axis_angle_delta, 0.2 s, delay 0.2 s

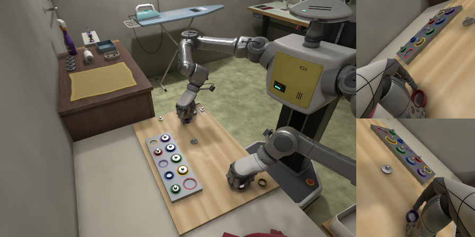R 552 -231 30, 0 1 -100, 98 18 0, 17, tips 15 27 134, 16 75 136, 7 47 80, -11 44 71. L 603 183 31, 0 0 -100, -90 43 0, 27, tips 14 -21 134, 16 -81 135, 6 -47 80, -11 -43 71. Base. Camera 1003 483 713, -38 -68 -62, -84 53 -7

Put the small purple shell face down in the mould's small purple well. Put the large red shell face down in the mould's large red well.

right position: 0.0 0.0 -0.1; gripper: 0.0; thumb: 0.0 0.6 -0.1; index: 0.0 -0.7 -0.1; middle: 0.0 0.0 0.0; ring: 0.0 0.0 0.0
left position: 0.0 0.0 -0.2; gripper: 2.0; thumb: 0.1 -0.3 0.0; index: 0.0 0.5 0.0; middle: 0.0 0.0 0.0; ring: 0.0 0.0 0.0
base: 0.0 0.0 0.0
